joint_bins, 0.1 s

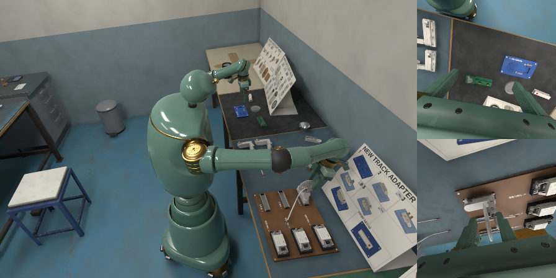R joints 109 23 -119 50 -99 116 -17, 582 -261 129, -35 -1 -94, 0 -100 1, 39. L joints 56 74 -25 110 148 -149 89, 422 439 214, 0 0 -100, 0 100 0, 110. Torso joints 261. Base. Camera 117 -1010 1055, 3 79 -62, 99 -11 -10

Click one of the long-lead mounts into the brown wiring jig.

128 128 128 129 128 128 129 93 127 128 129 128 128 128 128 255 128 128 128 128
